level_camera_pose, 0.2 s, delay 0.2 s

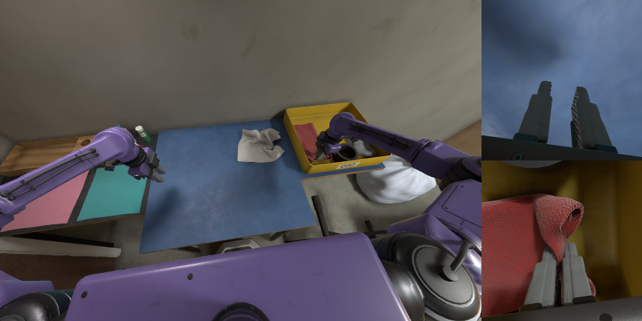R 370 631 423, 0 100 0, 14 0 -99, 10. L -307 552 277, 17 98 2, -6 -1 100, 25. Base. Head -8 58. Camera 672, 0 85 53, 100 0 0
R592658356500600500514500401010 L423638319517598502494499600025 B500500500 E500500

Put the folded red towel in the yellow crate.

R593658355500600499514499401008 L424638320517598502495499600025
